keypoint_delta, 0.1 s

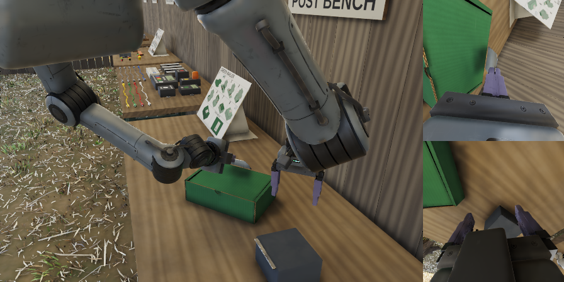R 207 468 718, 0 100 0, 90 0 -44, 94. L 49 453 902, 47 47 75, 24 -88 40, 0. Base. Camera 611, -1 40 92, 100 2 0

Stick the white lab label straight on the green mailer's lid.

R500500500 L496504496499504497501496501 B500500500
